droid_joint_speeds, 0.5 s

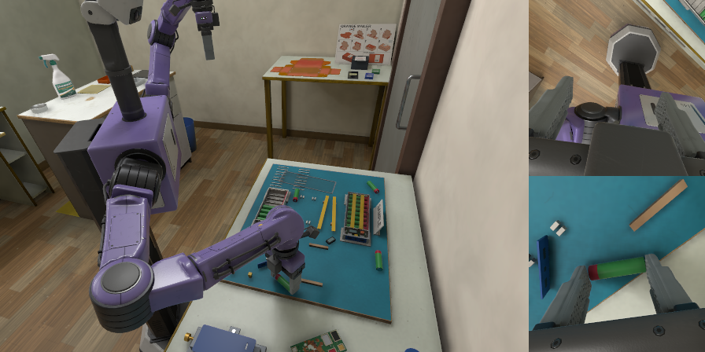R joints 155 90 16 120 55 98 -31, 400 -396 40, 0 0 -100, 52 -86 0, 61. L joints 170 45 66 98 43 -163 130, 293 207 494, 0 0 -100, 0 -100 0, 94. Torso joints 806. Base. Camera 292 -845 723, 12 80 -59, 98 -19 -5

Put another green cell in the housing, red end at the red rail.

[-0.25, -0.33, 0.44, 0.12, 0.31, 0.01, 0.98, 0.44, -0.01, 0.01, 0.00, 0.00, 0.01, -0.02, 0.01, 0.00, -0.001, 0.000, 0.000, 0.000]
